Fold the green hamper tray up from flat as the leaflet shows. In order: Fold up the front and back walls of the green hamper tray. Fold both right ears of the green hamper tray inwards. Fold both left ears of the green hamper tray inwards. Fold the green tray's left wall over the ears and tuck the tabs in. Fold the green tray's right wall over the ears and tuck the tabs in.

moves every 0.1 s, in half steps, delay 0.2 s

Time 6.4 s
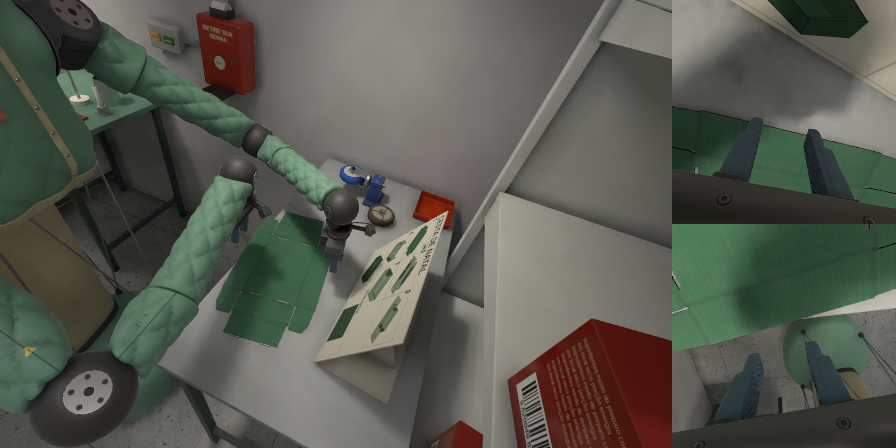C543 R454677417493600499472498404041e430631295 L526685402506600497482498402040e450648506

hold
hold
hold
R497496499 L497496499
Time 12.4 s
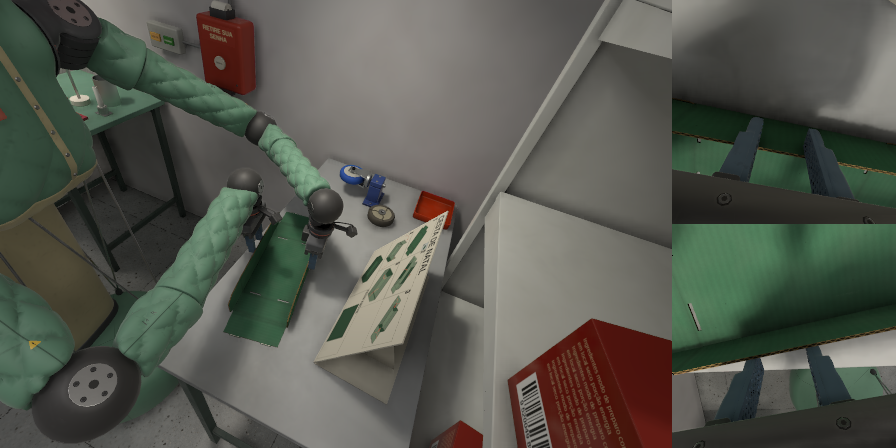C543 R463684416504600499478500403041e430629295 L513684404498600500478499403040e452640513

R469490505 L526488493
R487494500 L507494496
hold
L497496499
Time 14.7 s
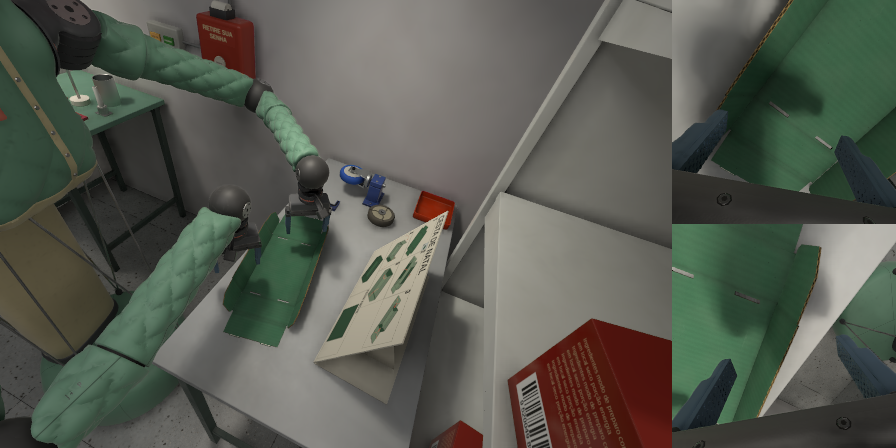C543 R459677384500600500402500479105e409639271 L499678434500600500400500498108e443622545

R501502434500560500500 L471546536501542502500
R502508436500558500494 L489580513
R507544458500536500500 L499582498500502500500e500528482
R517576482500514500488 L498560496
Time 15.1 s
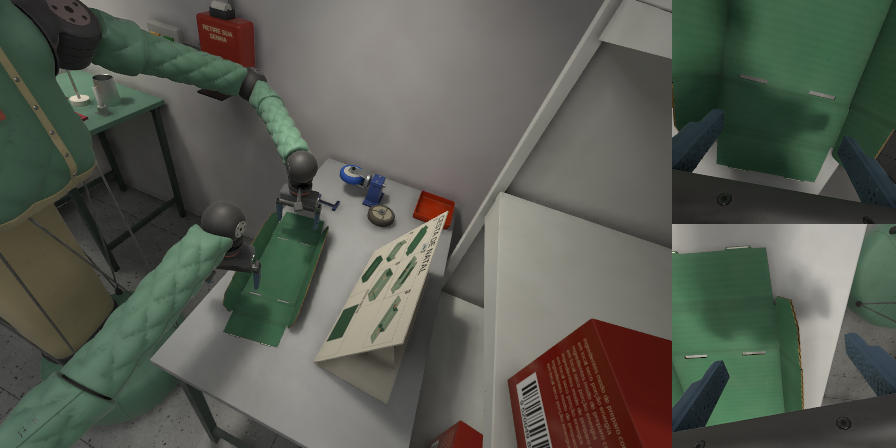C543 R459678372500600500401500517104e399642263 L495687440500600500403500523108e438621552

R549568494 L500534500
R586536495500500500494 L496522500
R602510504e549496544
R597502516499498498506e552498551
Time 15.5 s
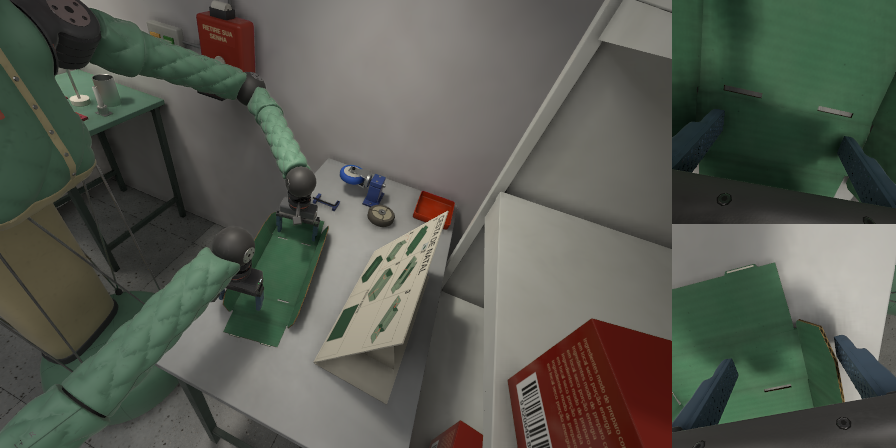C543 R469691370500600500403500523086e399644265 L495695440500600499403500523108e437623551

R565500524
R532496517499500498516
R500496470 L497516499
R483496421502500499506
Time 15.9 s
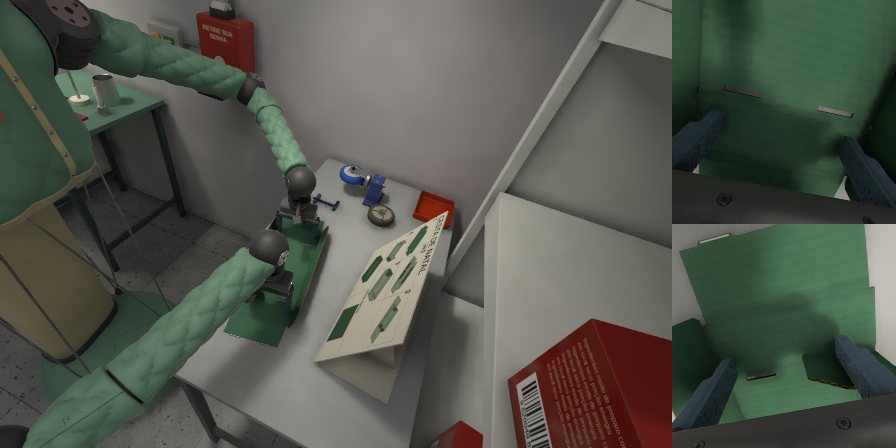C543 R484692373500600500403500522103e407644273 L495695440500600499403500523108e437623551

R479496389502494499500
R490498396500488500500
R532496428500482500500
R569496468500478500500 L496516502500500500500
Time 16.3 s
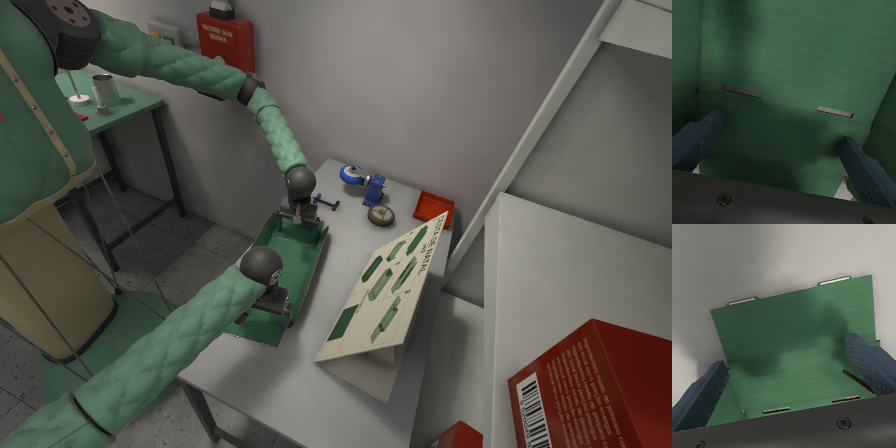C543 R481692354500600500402500518109e398639259 L495695440500600500403500523108e437623551

R566496522500472500500 L496516502
R536498563500468500500
R479498563499478498500
R437496538499490498491e489518506
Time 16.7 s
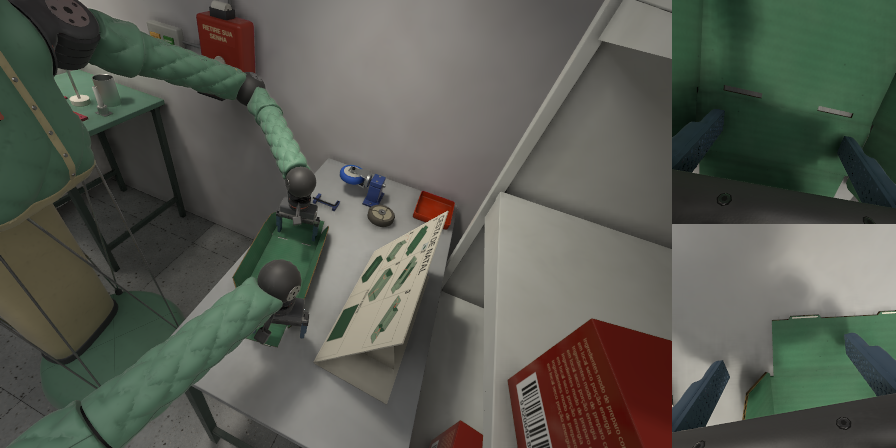C543 R492692356500600501400500499109e405636264 L495695440500600500403500523108e437623551

R415498518
R421498517500502500471
R460498535500516500500
R498498560501530502500
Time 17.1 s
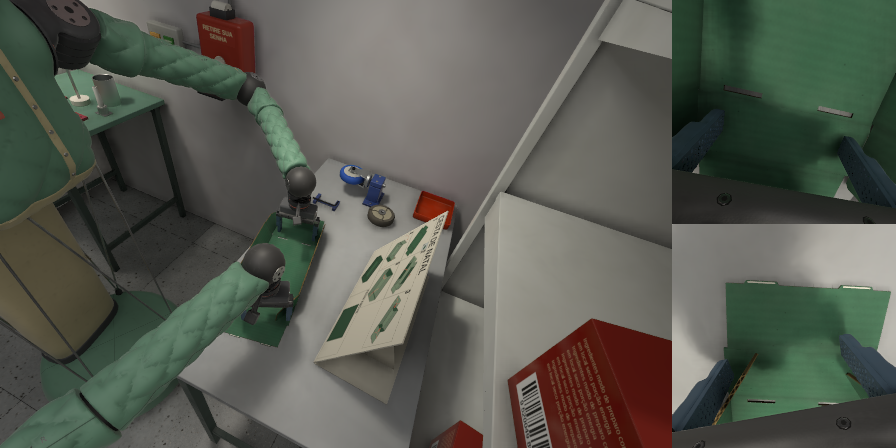C543 R478692362501600500400501495081e401639262 L495695440500600500403500523108e437623551

R518500576501538502500
R517502579500536500519
R515498576500522500500
R513496570500508500528
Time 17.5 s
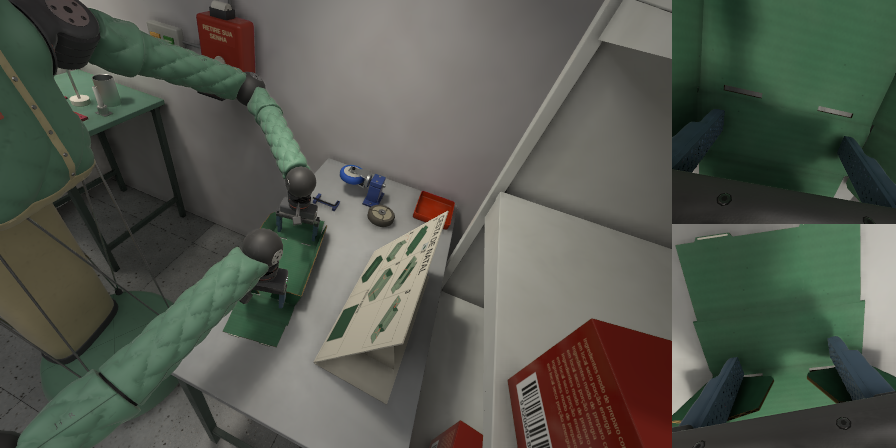C543 R480692376500600500402500519081e407644274 L495695440500600500403500523108e437623551

R508496550
R504496529499500498491
R501496515
R500496504502500499500
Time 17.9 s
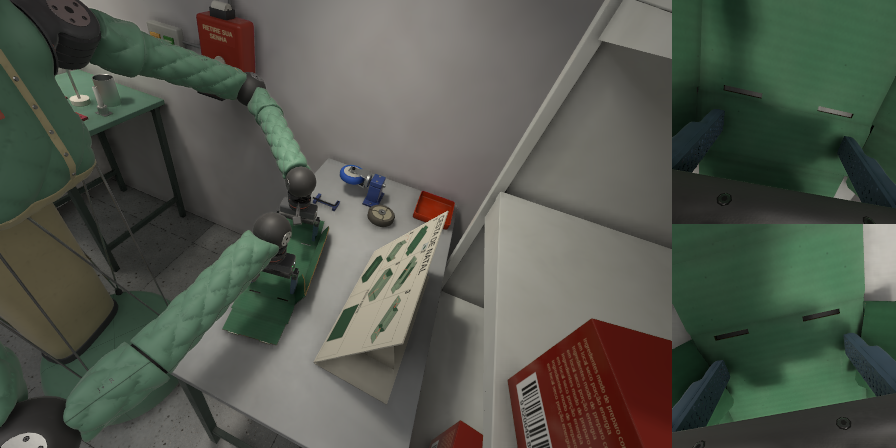C543 R483692387500600499403500523109e413646283 L495695440500600500403500523108e437623551

hold
R497498495500500500490e497508504
R495498482500500500490
R491498466500500500490
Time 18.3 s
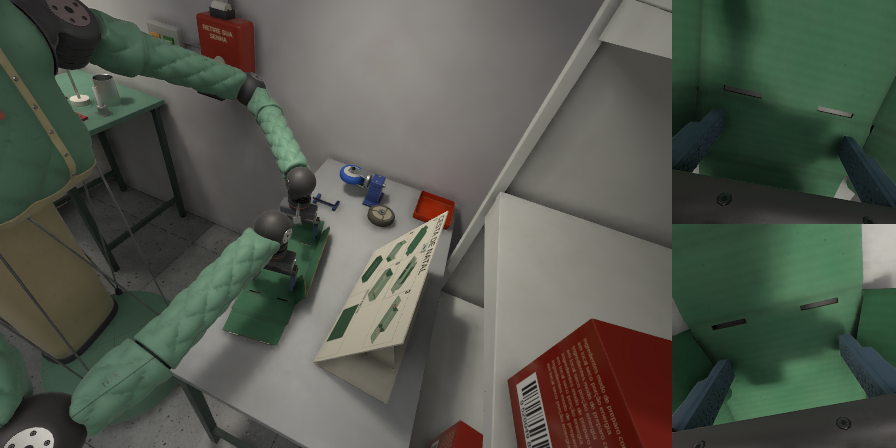C543 R483691388500600500403500523089e413646284 L495695440500600500403500523108e437623551

R490496442500500500493
R484498427500500500521
R484504427
R487510441500500500523
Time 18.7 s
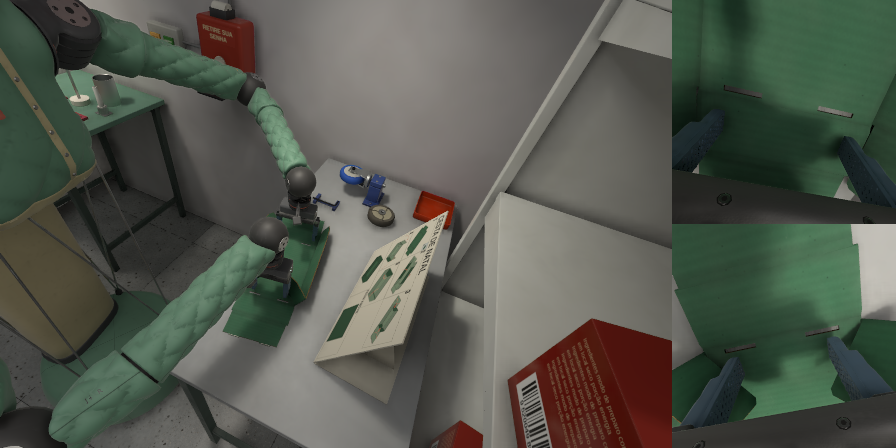C543 R481692377500600500403500523085e407645275 L495695440500600500403500523108e437623551

R492520468
R496528488
R499522498
hold
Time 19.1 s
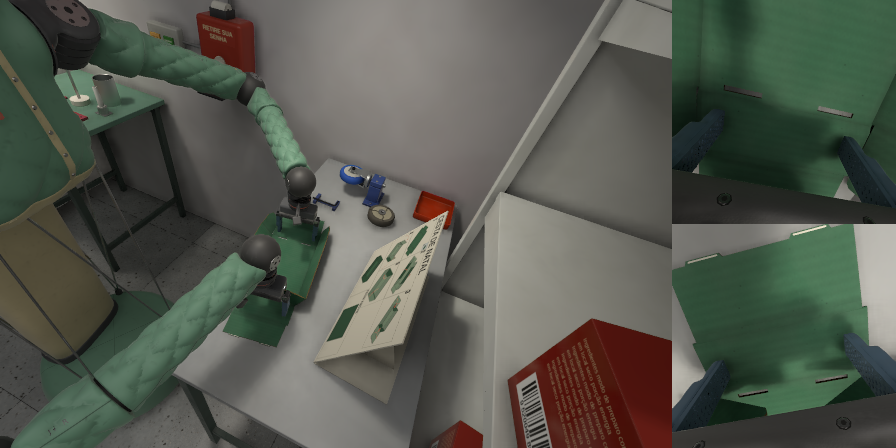C543 R479695370500600500403500523108e403644269 L495695440500600500403500523108e437623551

hold
L497466499
L501418497
L520388494
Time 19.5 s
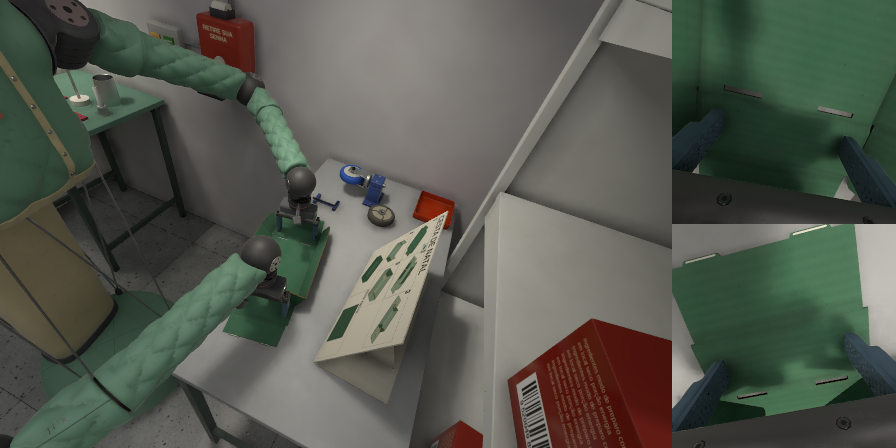C543 R479695370500600500403500523108e403645269 L495693440500600500403500523108e437623551

L543398491
L580454493
L604512499500500500496
L572564503e522522461
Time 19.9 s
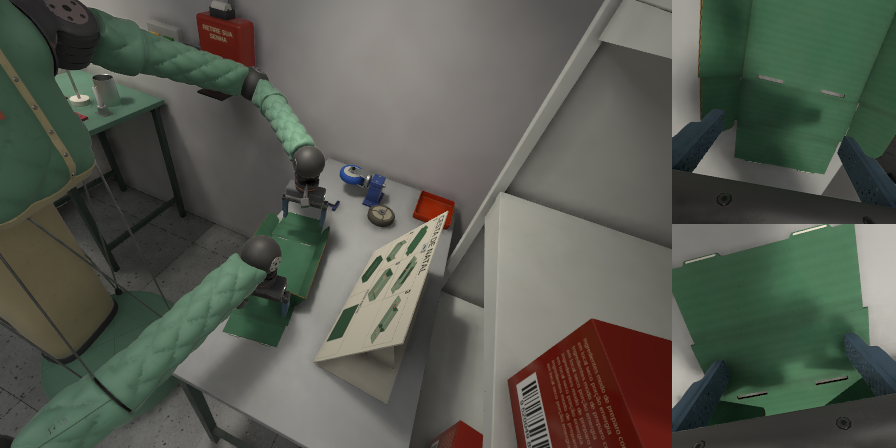C543 R479695370500600500403500523108e403645269 L504675439500600500403500523108e443617549

L513584502502500499484e500528482
L448570505e478524510
L407538504499500498494e466514530
L395510495499500498500
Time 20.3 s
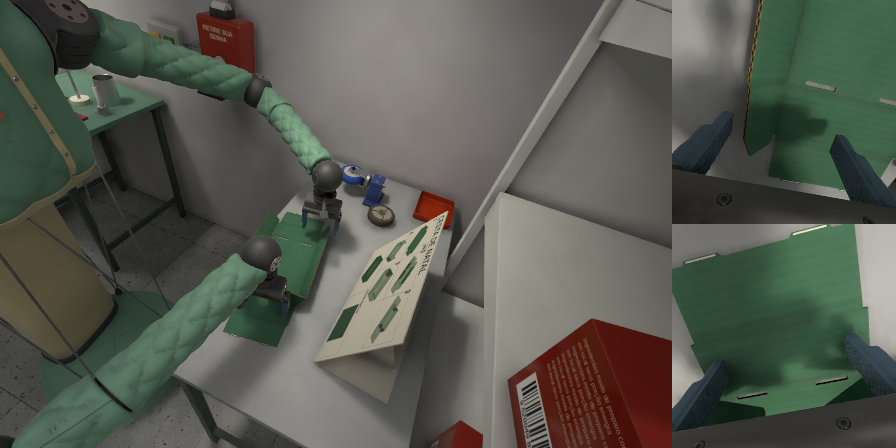C543 R479695370500600500403500522108e403644269 L510690440499600500403499523092e443622546

L402504482500500500506
L431500473
L467498481501500502518
L498498526
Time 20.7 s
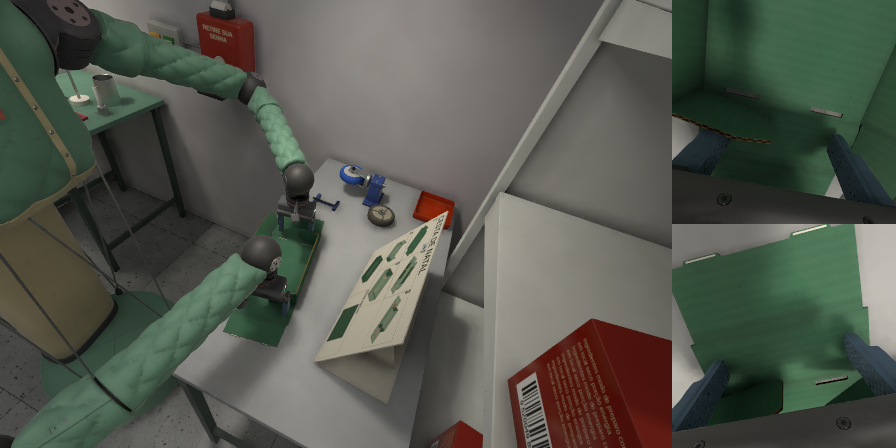C543 R479695370500600500403500522108e403644269 L491691438501600500403501522090e437623551

L514498577500500500506
L516498607500494500500
L504498600500488500500
L467498574500482500500
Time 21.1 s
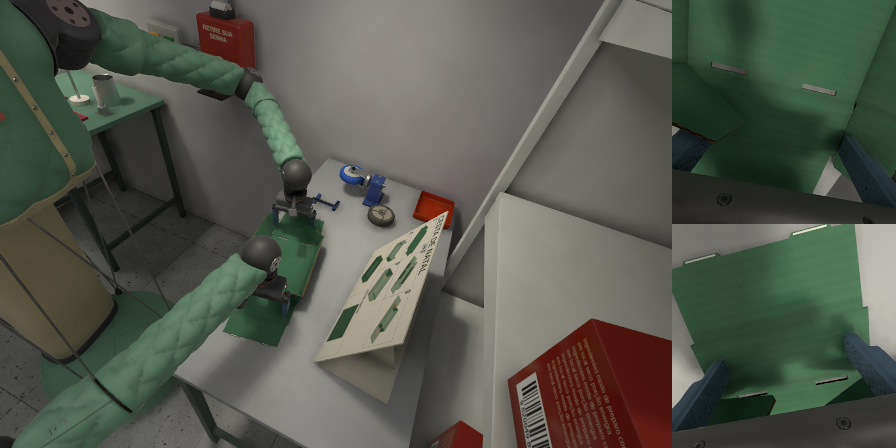C543 R479695370500600500403500522108e403644269 L493692450500600500402500521110e432618559

L429496533500478500500
L431498478501472502500
R498498496500500500500 L500498500500500500500
L498500501
